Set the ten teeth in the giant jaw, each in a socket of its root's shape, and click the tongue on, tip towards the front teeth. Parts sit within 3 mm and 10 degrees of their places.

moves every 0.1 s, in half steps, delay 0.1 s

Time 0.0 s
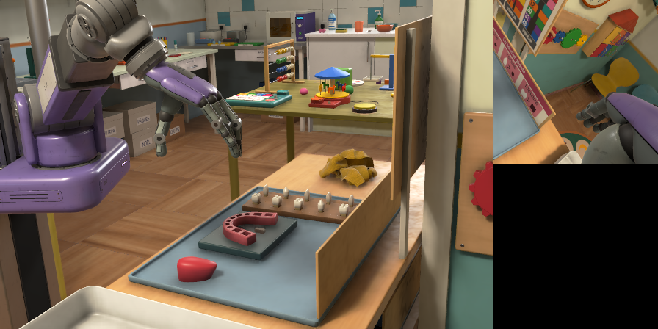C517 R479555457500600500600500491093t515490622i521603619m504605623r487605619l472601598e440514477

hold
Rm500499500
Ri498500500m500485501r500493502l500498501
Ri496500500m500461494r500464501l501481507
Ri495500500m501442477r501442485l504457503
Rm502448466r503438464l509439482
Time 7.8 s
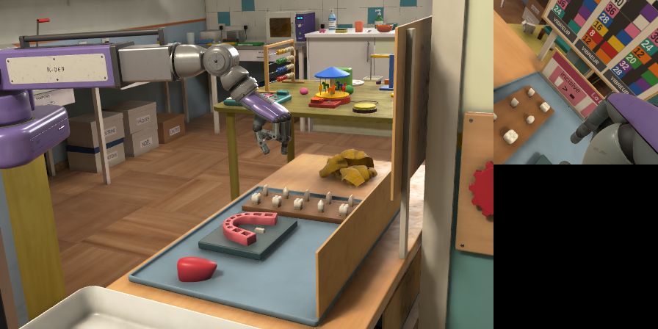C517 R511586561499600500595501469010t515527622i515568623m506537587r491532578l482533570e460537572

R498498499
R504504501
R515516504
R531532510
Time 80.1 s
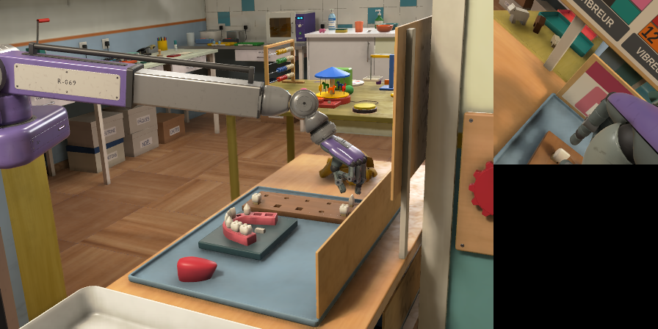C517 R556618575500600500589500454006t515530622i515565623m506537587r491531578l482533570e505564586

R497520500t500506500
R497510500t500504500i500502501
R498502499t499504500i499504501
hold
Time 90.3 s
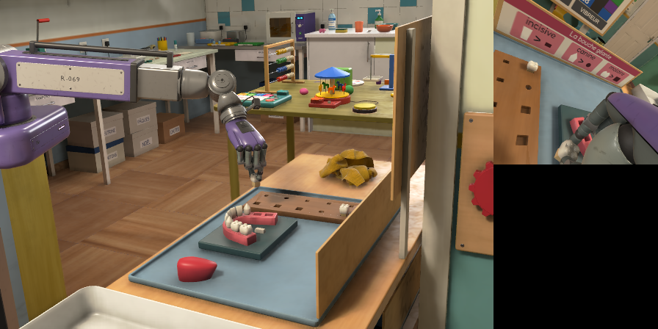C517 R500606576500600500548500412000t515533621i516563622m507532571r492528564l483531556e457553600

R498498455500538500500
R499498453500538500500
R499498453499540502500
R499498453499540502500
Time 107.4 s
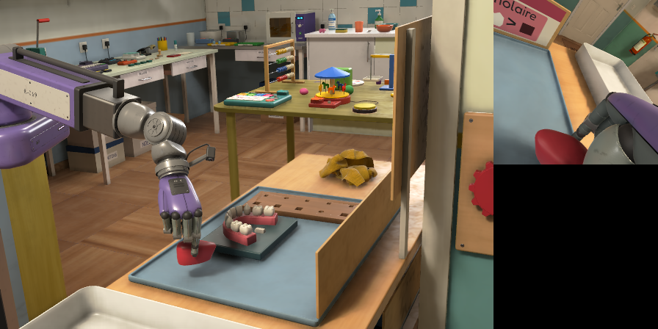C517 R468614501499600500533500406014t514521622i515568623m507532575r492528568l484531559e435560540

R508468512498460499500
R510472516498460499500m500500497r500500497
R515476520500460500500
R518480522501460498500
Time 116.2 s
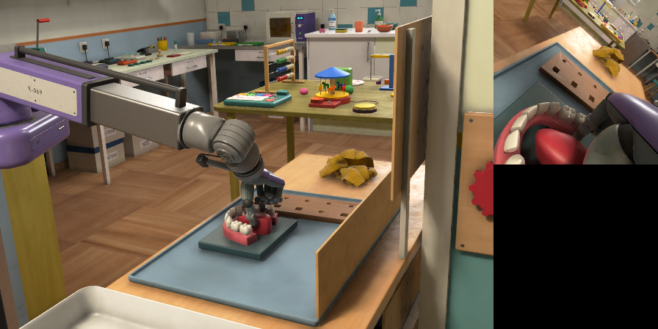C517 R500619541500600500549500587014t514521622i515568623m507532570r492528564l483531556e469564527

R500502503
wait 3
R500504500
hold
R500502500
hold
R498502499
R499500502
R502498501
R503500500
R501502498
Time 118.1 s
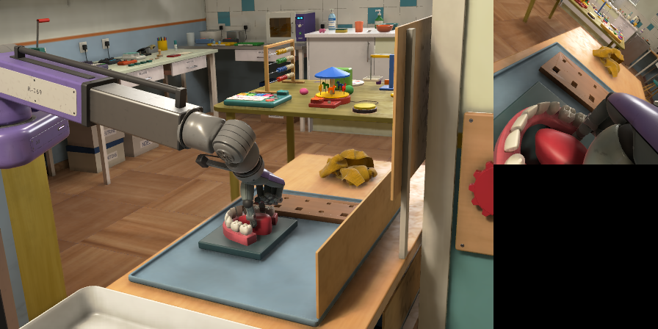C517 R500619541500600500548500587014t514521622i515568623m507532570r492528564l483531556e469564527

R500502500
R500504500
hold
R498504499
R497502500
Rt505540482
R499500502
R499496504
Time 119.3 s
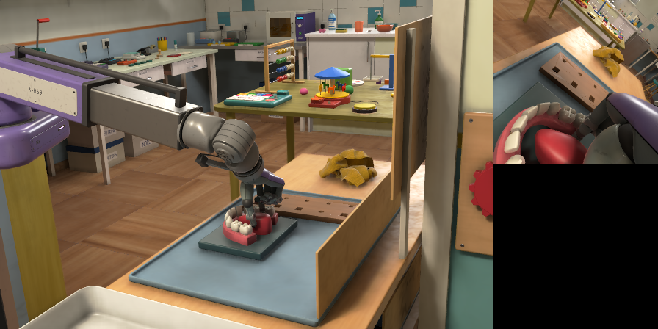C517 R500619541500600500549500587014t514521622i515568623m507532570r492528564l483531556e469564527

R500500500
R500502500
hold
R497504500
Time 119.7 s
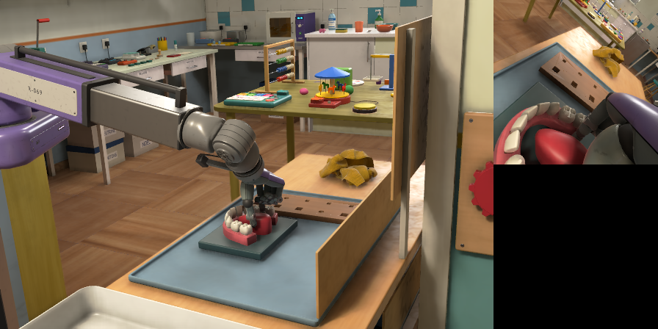C517 R500619541500600500549500587014t514521622i515568623m507532570r492528564l483531556e469564527

hold
R499506502
R502504501
R503502500
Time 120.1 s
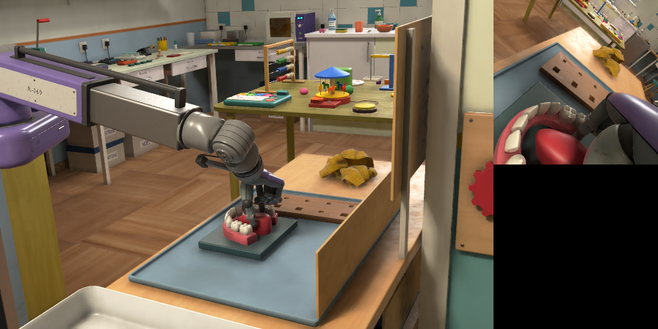C517 R500619541500600500549500587014t514521622i515568623m507532570r492528564l483531556e469564527

R500502500
hold
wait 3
R501500498
R503498497
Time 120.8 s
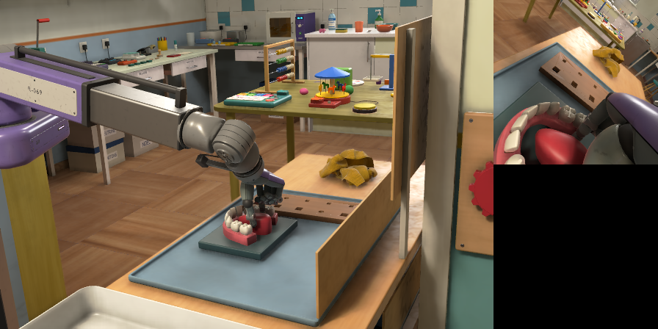C517 R500619541500600500549500587014t515521622i515568623m507532570r492528564l483531556e469564527

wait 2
R498498499
hold
R498500499
R498502499
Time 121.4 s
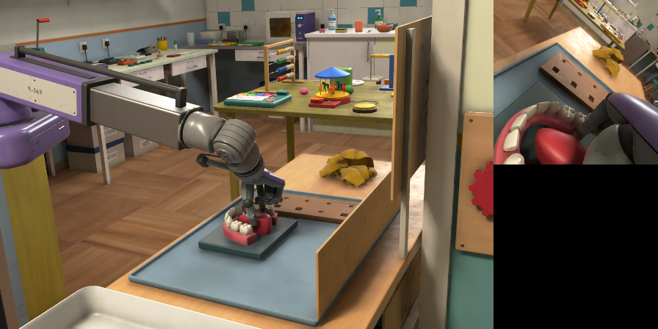C517 R501618540500600500548500587014t515521622i515568623m507532570r492528564l483531556e469564527

R498504499
hold
hold
R500500497
R497498497
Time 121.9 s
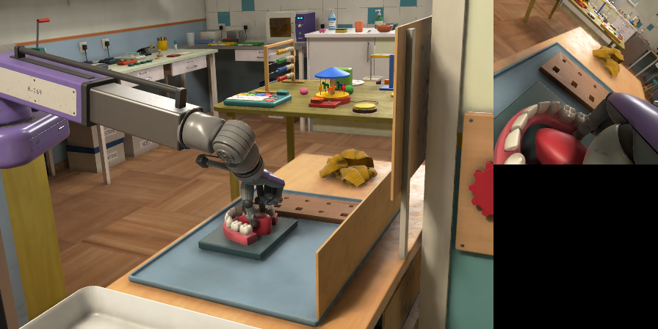C517 R500619540500600500548500587014t515521622i515568623m507532570r492528564l483531556e469564527

R497500497
R496498499
R494496501
R494500501
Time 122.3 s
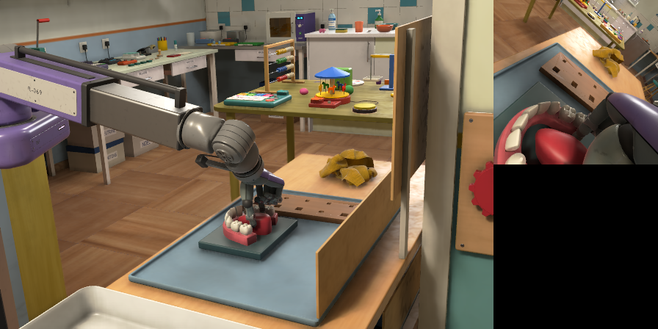C517 R500618540500600500548499587014t514521622i515569623m507532570r492528564l483531556e468564527

R496502499
R497502497
R497502500
R497504500
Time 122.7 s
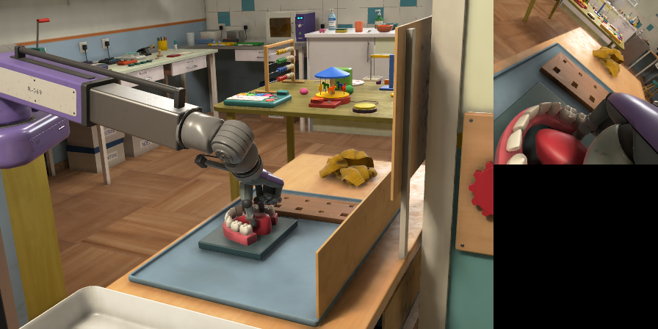C517 R500619540500600500549499587014t514521622i515569623m507532570r492528564l483531556e468564527

hold
R498504499
hold
hold
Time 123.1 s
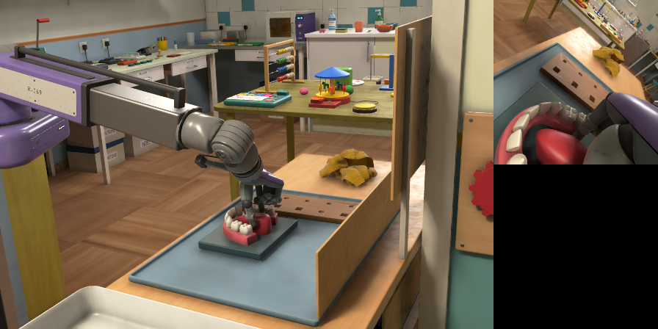C517 R500619540500600500549499587014t514521622i515569623m507532570r492528564l483531556e468565527

R497502500
R497500503
R496500502
R497498503
R498496506
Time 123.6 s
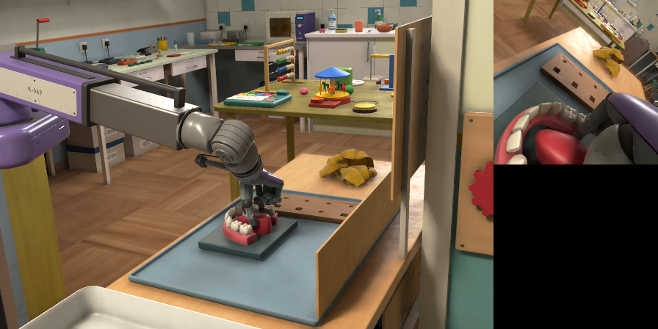C517 R500619541500600500549500587014t513521622i515569623m507532570r492528564l483531556e468564527

R499498502
R498500499
R498502499
R497504500
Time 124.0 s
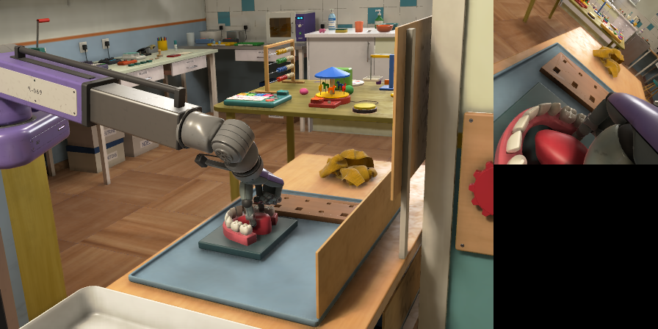C517 R500619541500600500549500587014t513521622i515569623m507532570r492528564l483531556e468564527

hold
R499504502
R501500506t507540482
R502500507
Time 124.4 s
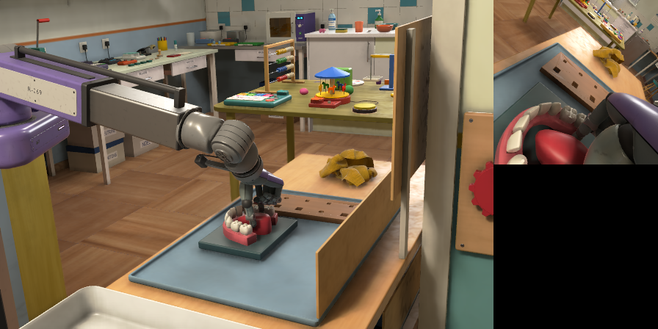C517 R500619541500600500549500587014t513521622i515568623m507532570r492528564l483531556e468564527

hold
R502498504
hold
R500500503
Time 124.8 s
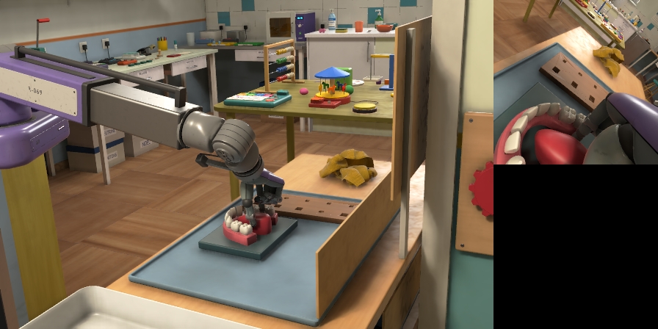C517 R500619541500600500549500587014t515521622i515568623m507532570r492528564l483531556e469564528

R499500502
R499502502
hold
R500502503
R501502506
R503500505
R502500501
R500500500
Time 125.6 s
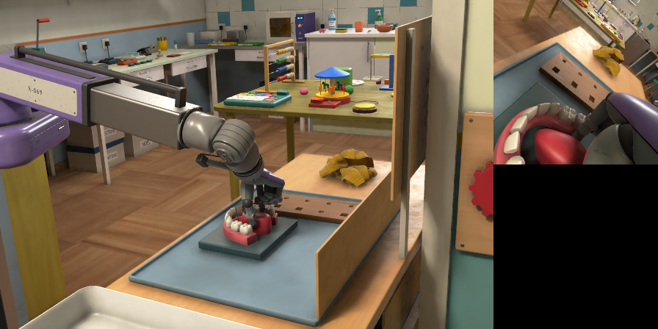C517 R501619541500600500549500587014t515520622i515567623m507532570r492528564l483531556e469564527

R500502500
hold
R500504500
R502502501
R503500503
R504500501
R504498501
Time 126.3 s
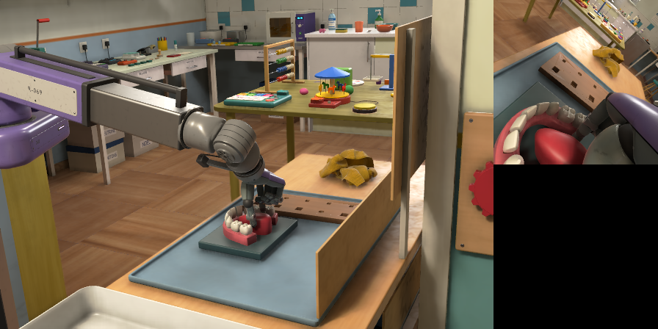C517 R501619541500600500549500587014t516520622i515567623m507532570r492528564l483531556e469564527

R502496501
R500498500
R498502499
hold
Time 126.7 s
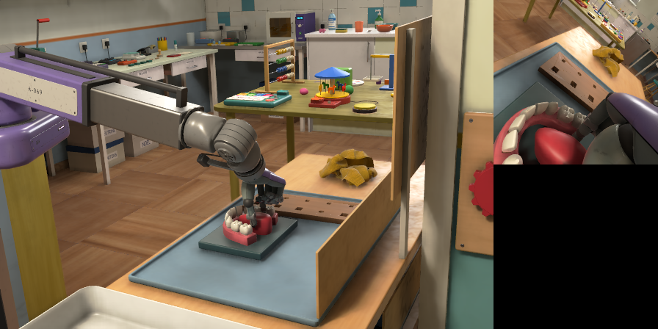C517 R501619540500600500549500587014t516520622i515568623m507532570r492528564l483531556e469564527

R500504500
hold
R503502500t503540482
R503500497
hold
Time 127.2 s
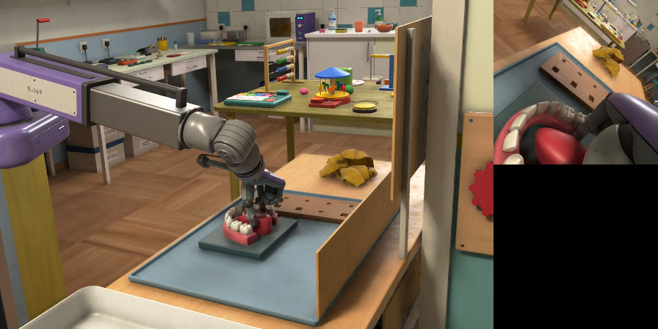C517 R501619540500600500548500587014t516520622i515568623m507532570r492528564l483531556e469564527

R501498496
R500496497
R498500499
hold
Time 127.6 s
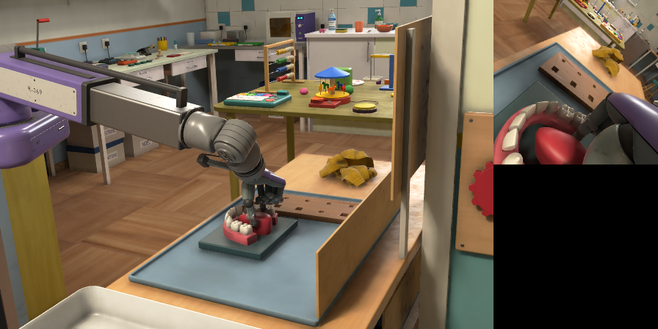C517 R501618540500600500548500587014t516521622i515568623m507532570r492528564l483531556e469564527

R500502500
R500502500
R500504497
hold
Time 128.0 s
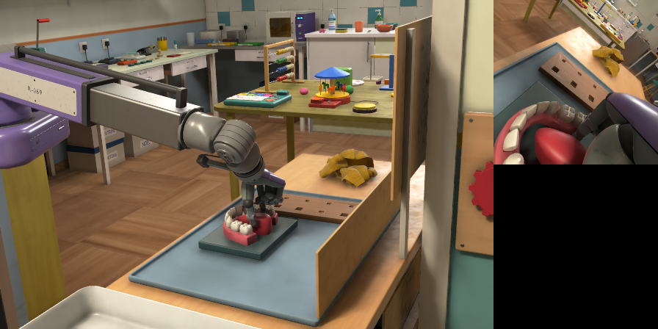C517 R501619540500600500548500587014t516521622i515568623m507532570r492528564l483531556e469564527

R501500496
R498498496
R497500497
R496502499
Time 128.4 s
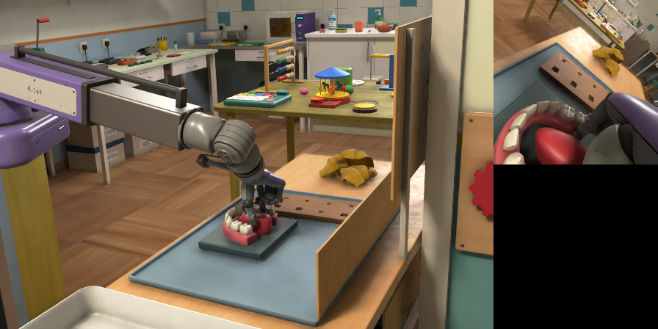C517 R501619540500600500548499587014t515521622i515568623m507532570r492528564l483531556e469564527

R498502499
R498504499
hold
R497502495
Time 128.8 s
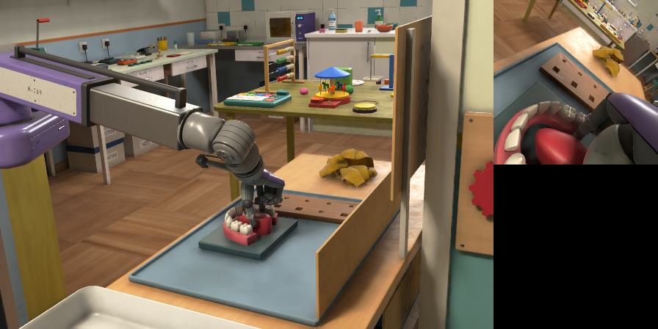C517 R500619540500600500548499587014t515521622i515568623m507532570r492528564l483531556e469565527

R497500497
R497500500
R499502502
hold
R498504499
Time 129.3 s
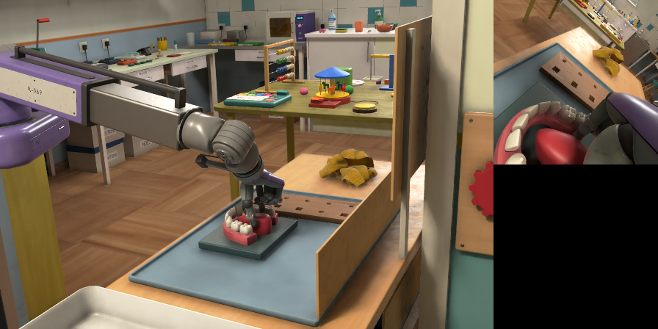C517 R500619540500600500549499587014t514521621i515569623m507532570r492528564l483531556e469564527

hold
R494500498
R496500499
R497502500
hold
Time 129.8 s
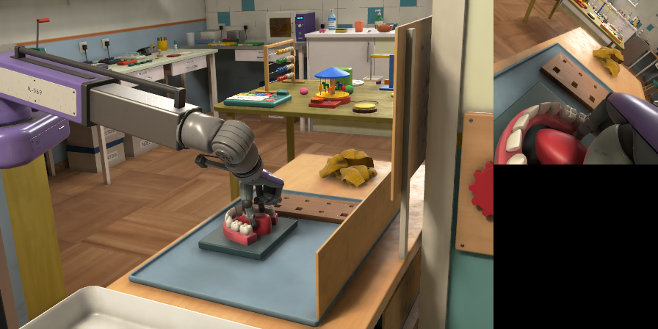C517 R500619540500600500548499587014t514521621i515569623m507532570r492528564l483531556e468564527

R498504499
hold
R496502499
R496500499
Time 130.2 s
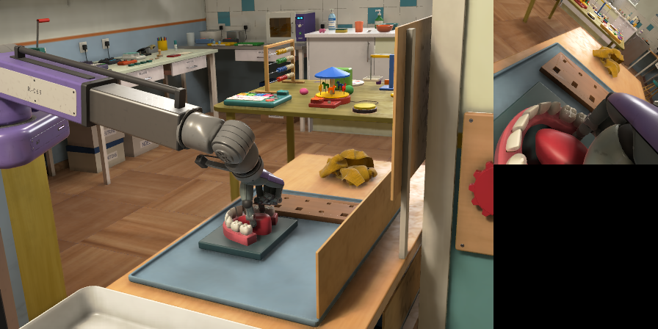C517 R500619540500600500548499587014t514521621i515569623m507532570r492528564l483531556e468565527

R497500500
hold
R497502500
R498504499
hold
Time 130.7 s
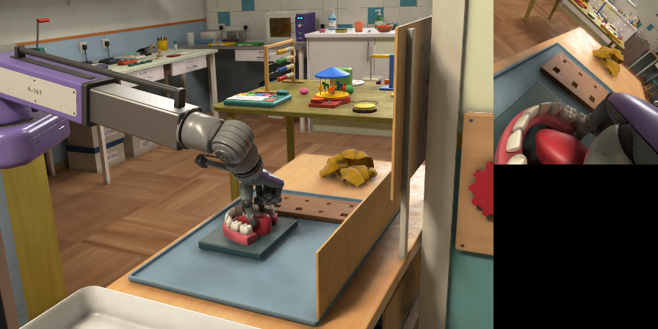C517 R500619540500600500549499587014t514521621i515569623m507532570r492528564l483531556e468565527

R496502502
R493500502
R493500502
R495498503
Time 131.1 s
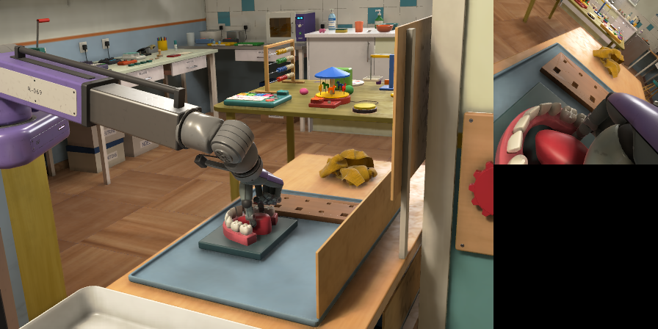C517 R500619541500600500549499587014t513522621i515569623m507532570r492528564l483531556e468564527

R499498502
R500500500
R500500500500500500500
R497502500
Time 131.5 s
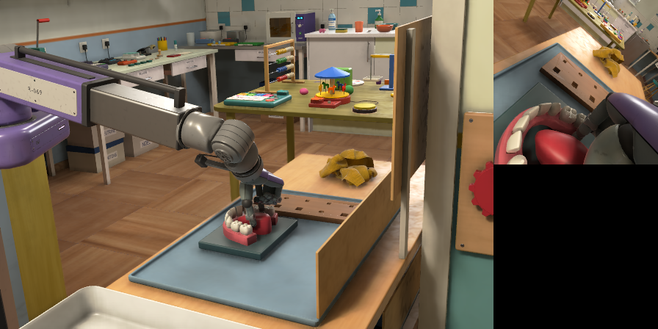C517 R500619541500600500549500587014t513521621i515569623m507532570r492528564l483531556e468564527

hold
R499502502
R498500506
hold
R498498506t507539484
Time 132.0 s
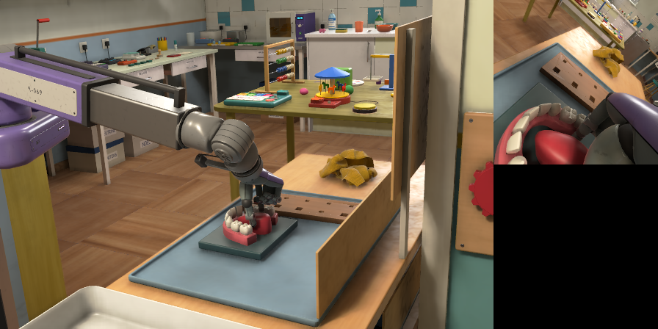C517 R500619541500600500549500587014t513521621i515568623m507532570r492528564l483531556e468564528

R501496506
R500498503
R500500500
R499502502t506541482
